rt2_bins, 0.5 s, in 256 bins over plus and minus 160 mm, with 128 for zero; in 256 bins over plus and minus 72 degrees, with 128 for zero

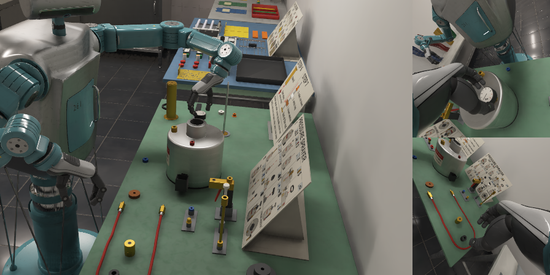R 330 -416 237, 0 0 -100, 87 50 0, 40, tips 15 19 124, 21 74 125, 4 74 125. L 504 200 223, 0 1 -100, 66 75 1, 48, tips 16 -15 125, 24 -78 125, 6 -78 126. Base. Camera 723 -1173 868, -12 87 -48, 98 17 6

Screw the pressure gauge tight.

0 128 128 128 128 128 128 150 128 128 128 128 128 128 128 128 128 128 128 129 128 128 230 125 128 127 127 128 128 128 128 128 128 128 128 128
